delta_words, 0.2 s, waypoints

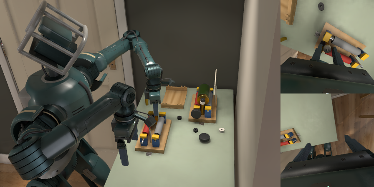R -96 687 762, 0 100 -1, -23 -1 -97, 110. L -5 857 1204, 0 100 0, 3 0 -100, 33. Base. Camera 957, -5 53 85, 100 9 0

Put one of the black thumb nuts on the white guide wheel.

R right 0 tipaway 0 L right 13 up 25 away 6
